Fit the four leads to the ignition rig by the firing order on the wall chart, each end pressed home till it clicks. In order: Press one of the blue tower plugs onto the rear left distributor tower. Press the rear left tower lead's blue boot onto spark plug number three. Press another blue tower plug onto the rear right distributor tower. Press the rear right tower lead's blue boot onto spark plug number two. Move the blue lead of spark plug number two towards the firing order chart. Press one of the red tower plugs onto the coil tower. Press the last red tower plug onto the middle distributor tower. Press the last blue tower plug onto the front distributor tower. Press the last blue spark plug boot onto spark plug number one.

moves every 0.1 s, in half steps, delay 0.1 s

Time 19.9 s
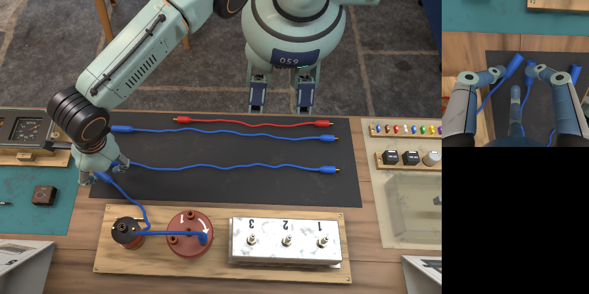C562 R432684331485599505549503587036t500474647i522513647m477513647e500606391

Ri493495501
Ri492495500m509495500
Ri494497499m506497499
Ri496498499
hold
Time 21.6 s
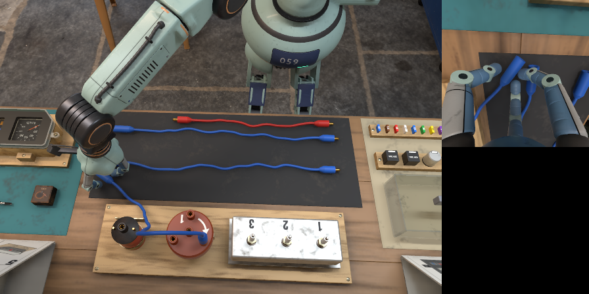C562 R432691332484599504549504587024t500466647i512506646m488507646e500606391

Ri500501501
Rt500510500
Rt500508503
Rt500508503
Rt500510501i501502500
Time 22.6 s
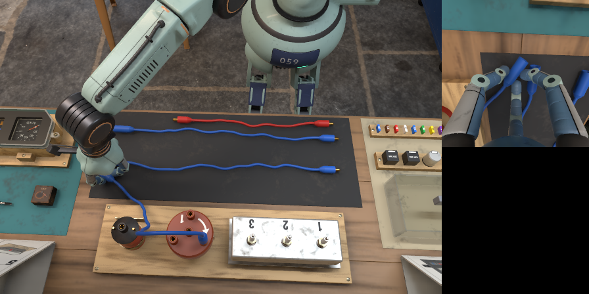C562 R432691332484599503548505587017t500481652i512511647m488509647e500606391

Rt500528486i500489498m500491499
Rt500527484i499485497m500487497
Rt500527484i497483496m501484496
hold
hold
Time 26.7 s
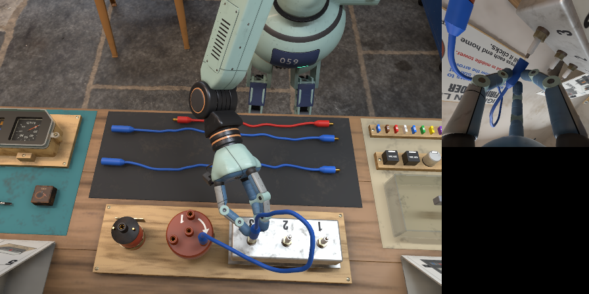C562 R515657292530524408595504532017t500486649i512512648m487513648e527573396

R500512500
R501510499
R500510500
R500512500
R500512500500500503500
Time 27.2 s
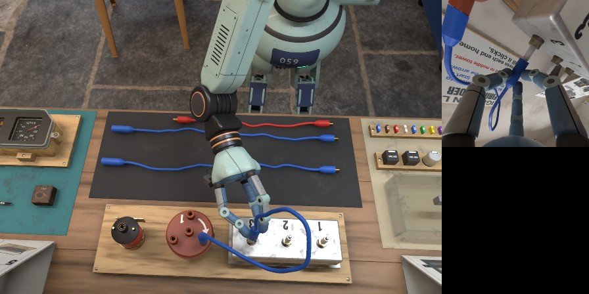C562 R515660292530524408595504532017t500486649i512512648m487513648e526575394

R500512500
R500512500
R500512500
R501512499
R500514497500500503500
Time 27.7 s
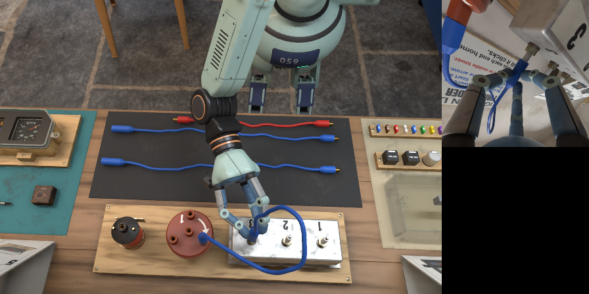C562 R515663292530525408595505532017t500486649i511512648m486513649e525577393

R500514497
R500514500
R501516499
R500520497501500501500
R501522499500498503500
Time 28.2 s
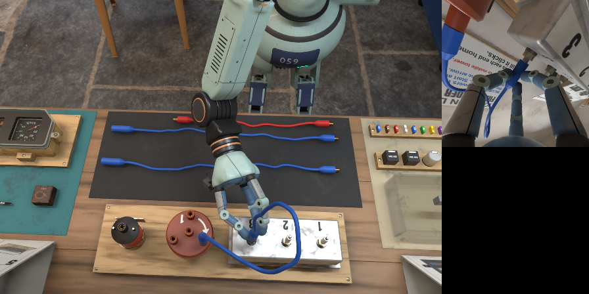C562 R515665292529524407595507532017t500487649i509513648m485512649e525578392

R501524499
R501520499501500501500
R501514499503500503500
R501508499
R501504499
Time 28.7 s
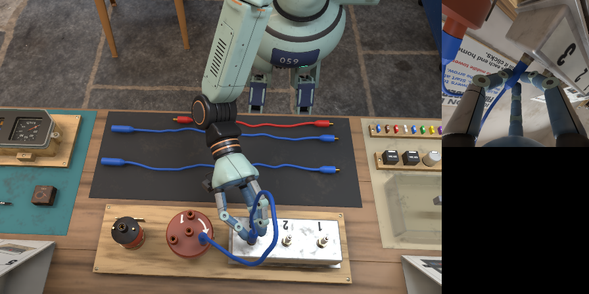C562 R515667292530524407594509532017t500487648i508513647m483512649e524580391

R503502497
hold
hold
hold
hold
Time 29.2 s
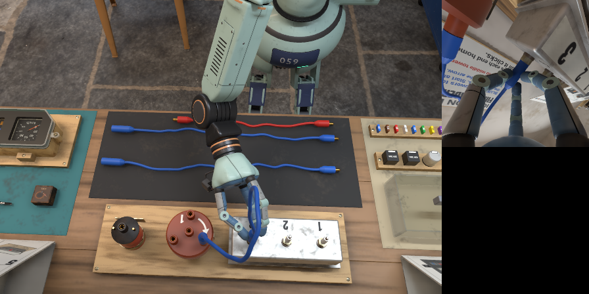C562 R515667292529525408594509532017t500487648i509513648m484512649e525579391

R503502497t500505498i501497499m506489496
R503498503t500502500i501498500m502495499
R501490520t500499500i501500500m499500500
R497482544500498503500t500499499i502502500m497502500
R507476569499490516500t500497499i504504500m494504500
R518476583500478533500t500487499i512504500m490505499
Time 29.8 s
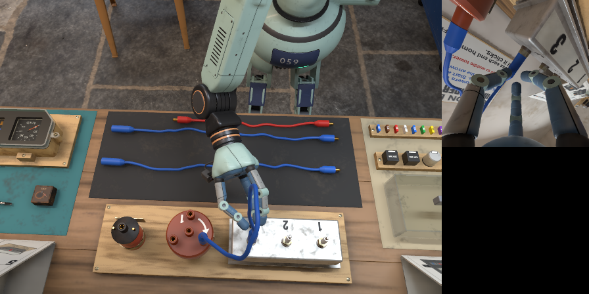C562 R515664298530525408593511534020t500484649i511513647m483512649e525576394

R531484573497464550500t500490498i511501499m494501498
R537492554495454561500i508499499m498499498
R540498540494448565500t500499499i503498500
R538502533491446565500
R538504530488444563500m501499500
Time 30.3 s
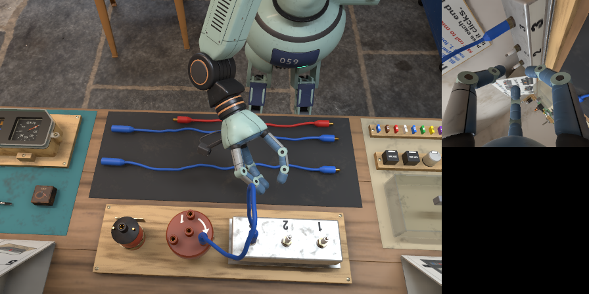C562 R525662316547542423551558563037t500474647i522514647m477514647e528564405

R538506527485442560500i500499500
R538506521484440559500
R537508519483438556500
R539510517483438553500
R537510516482436552500
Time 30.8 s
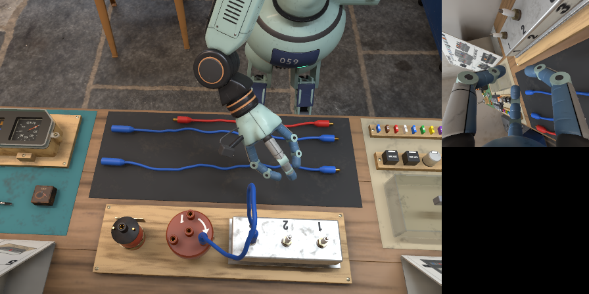C562 R535664322557558442484577561036t500474647i522513647m478513647e532562407

R536510514480434550500
R537512513480432547500
R536512512480434545500
R536512512480432542500
R537514510479428540500
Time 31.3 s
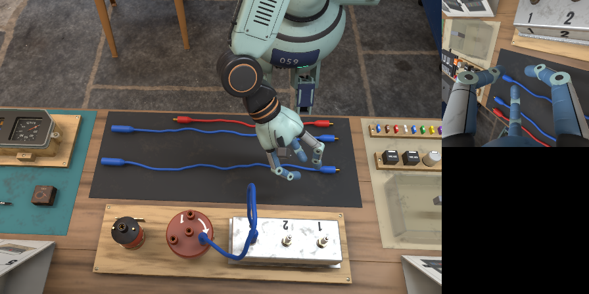C562 R545667327556575465424564515036t500474647i522513647m478513647e538560406

R536516509480428539500
R534516507483428536500
R536518509483426533500
R537520507483422533500
R536522506484422532500
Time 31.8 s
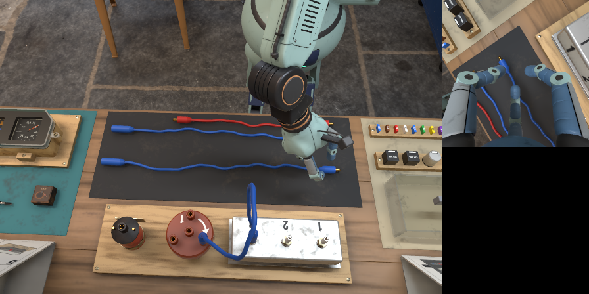C562 R554673330545588485421532448036t500474647i522513647m478513647e544560404

R533524506484422529500
R531526505485422527500
R531530502487418526500
R530534500491422524500
R520536499495446517500
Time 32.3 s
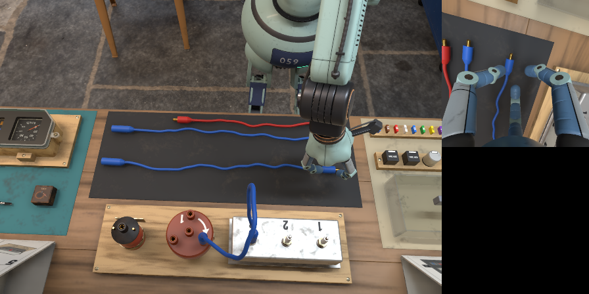C562 R563680332526597499476505403036t500474647i522513647m478513647e552563400

R513534498497470509500
R506522500499486504500
hold
R500500500
hold
R500500500t500492500i491495500m508495500
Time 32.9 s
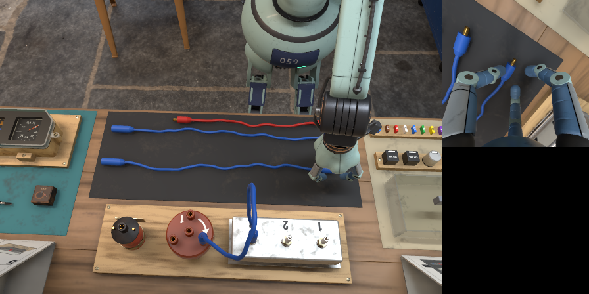C562 R565686331519598502497502400036t500474647i522513647m478513647e555566396

Ri493496501m507496501
Ri492495501m508496501
Ri493496499m507496499
hold
hold
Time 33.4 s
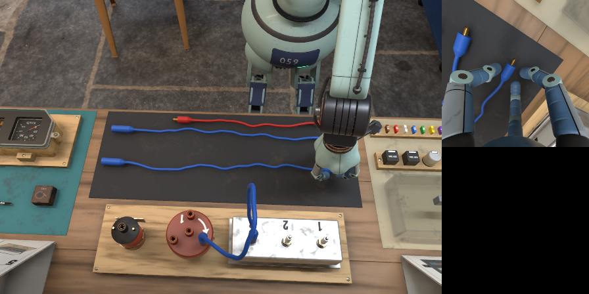C562 R565686331519598502497502400028t500466647i513508648m486508648e555566396

hold
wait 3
R497502503501502499500
R494504503503506500500
R496514502
R499524501
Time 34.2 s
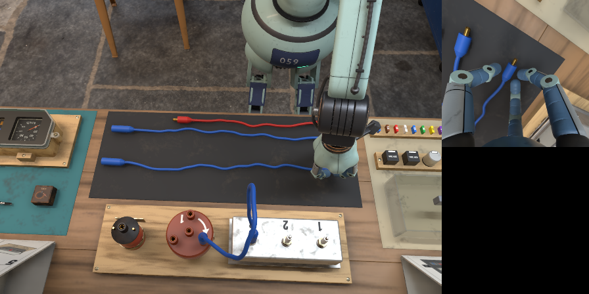C562 R565686332520598503495504400023t500466647i510506647m489506647e555566396

R500522500
R500516500
R500508500
hold
Rm500500501
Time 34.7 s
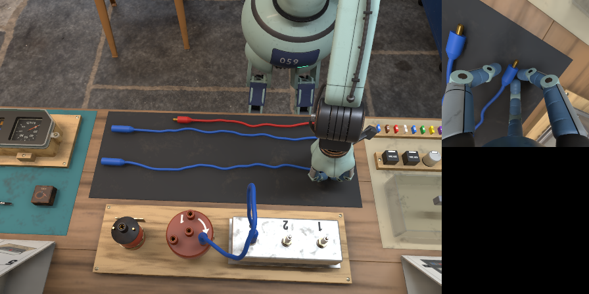C562 R564691332519598503494504400023t500466647i510506647m490506646e554568393

Rm500499501
Rt500510500m500499502
Rt500508504
Rt500508503
Rt500511501m499500500
Rt500512500m498500499
Rt500513499m498500498
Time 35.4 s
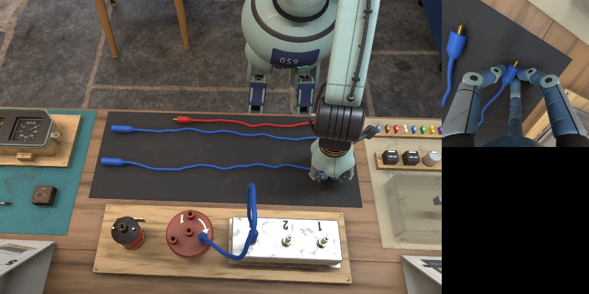C562 R564691332519598502495504400016t500475650i510506647m490506648e554568394

Rt500516497i500499500m497499498
Rt500522493i500497500m498497498
Rt500527487i501495500m500495499
Rt500528486i501492499m502492499
Rt500528485i502488498m503487499
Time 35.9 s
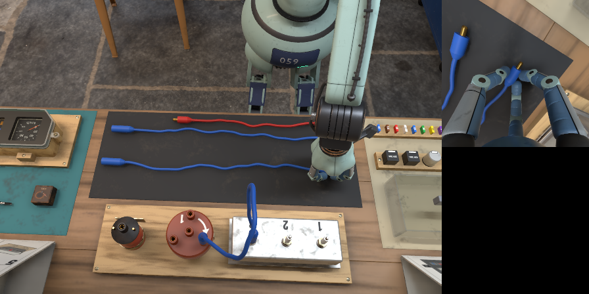C562 R564690333519598503495505400015t500482651i510510647m488510646e554568394

Rt500527484i501485497m501484500
hold
R501502496497500500500t500514493i500492498m501491497
R500484494489492506500t500522489i500489497m501488496
R496460493479484513500t500526486i499485496m499486496
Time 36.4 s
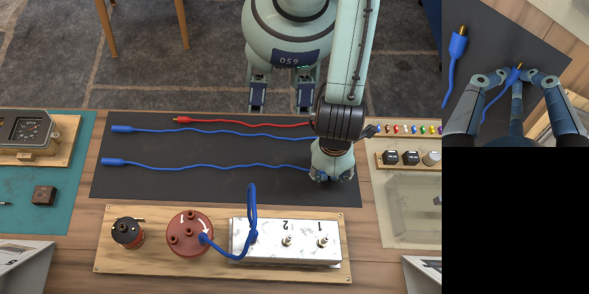C562 R564690332519598501495502400015t500483650i510510647m489511648e555567395

R483436492467474521500t500527485i498484495m501484494
R470424488459466530500i497484494m503483493
R457428484456464533500t500527484i495483493m506482492
R448438482456462533500
R437446479456462535500
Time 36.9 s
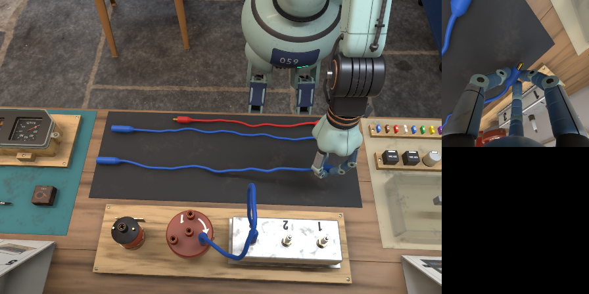C562 R558674328502596473522474406014t500483650i510510647m489510647e556555410

R424450479456462535500
R416456476456474527500
R406462472454484520500
R396466468455476521500
R387472468460464528500
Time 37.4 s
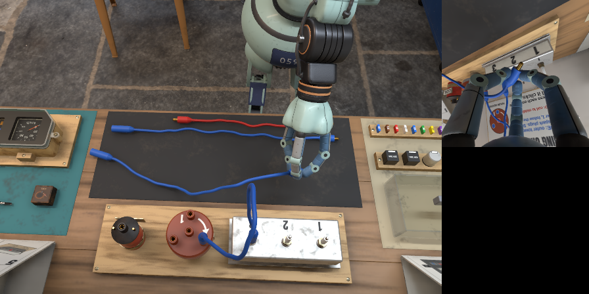C562 R537661320491575435556450434014t500483649i510510647m489510646e553550421

R390480468463460531500
R388484464463456531500
R390490463464454527500
R391496461465450525500
R395500463464446524500
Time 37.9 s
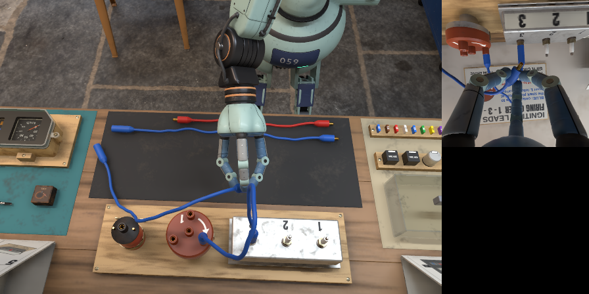C562 R505654308510544411588454487013t500484649i509510646m490510646e530561408

R404504462464446524500
R411510461467446527500
R419514460467446529500
R435516461469450531500
R446518461473454532500
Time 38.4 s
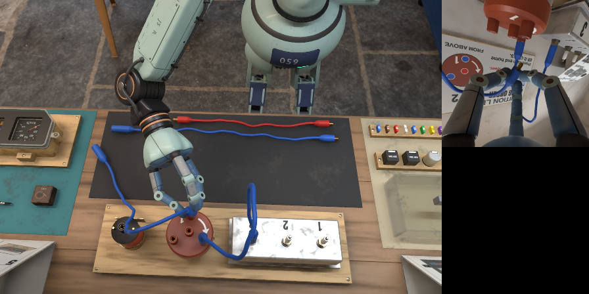C562 R485655299545525414589478540013t500484649i509510646m490510646e507584399

R465522462481470523500
R482524464489488512500
R493514475494498503500
hold
R500500497
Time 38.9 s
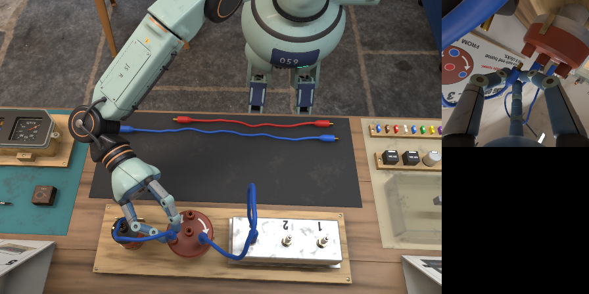C562 R477661290561522424578500563013t500484649i509510646m490510646e496611393

hold
hold
hold
hold
hold
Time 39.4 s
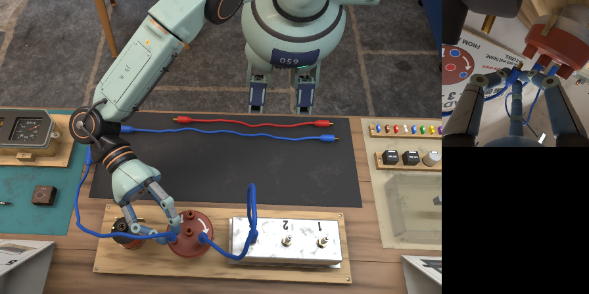C562 R477661290561522424578500562013t500484649i509510646m490510646e496610393

hold
hold
hold
hold
hold
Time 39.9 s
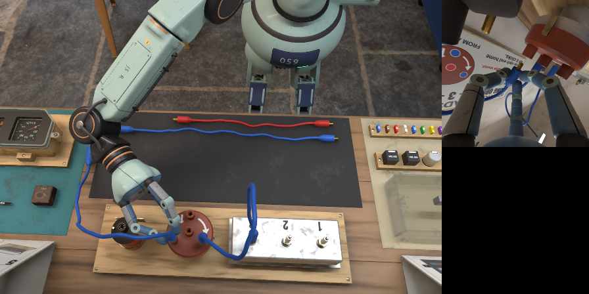C562 R477661290561522424578500562013t500484649i509510646m490510646e496610393

R499502501496500499500
R496506504490500496500
R496510507486500495500
R497508506484500493500
R499510504489500495500
